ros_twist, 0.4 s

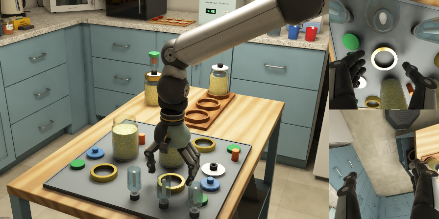R 492 -320 333, 0 0 -100, 0 100 0, 126, tips 0 -75 145, 23 74 147, 0 74 147, -23 74 147. L 393 687 56, 0 -1 -100, 95 31 0, 88, tips 0 53 145, 23 -52 147, 0 -52 147, -23 -52 147. Base. Camera -105 1401 615, 54 -74 -40, -80 -60 1

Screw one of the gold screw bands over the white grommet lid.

right_twist: {linear: {x: 0.000, y: 0.000, z: 0.000}, angular: {x: 0.00, y: 0.00, z: 0.00}}
right_gripper: {position: 0.126}
right_thumb: {thumb_x: 0.000, thumb_y: 0.000, thumb_z: 0.000}
right_index: {index_x: 0.000, index_y: 0.000, index_z: 0.000}
right_middle: {middle_x: 0.000, middle_y: 0.000, middle_z: 0.000}
right_ring: {ring_x: 0.000, ring_y: 0.000, ring_z: 0.000}
left_twist: {linear: {x: -0.001, y: -0.001, z: -0.003}, angular: {x: 0.00, y: 0.00, z: 0.00}}
left_gripper: {position: 0.088}
left_thumb: {thumb_x: 0.000, thumb_y: 0.000, thumb_z: 0.000}
left_index: {index_x: 0.000, index_y: 0.000, index_z: 0.000}
left_middle: {middle_x: 0.000, middle_y: 0.000, middle_z: 0.000}
left_ring: {ring_x: 0.000, ring_y: 0.000, ring_z: 0.000}
cmd_vel: {linear: {x: 0.000, y: 0.000}, angular: {z: 0.000}}
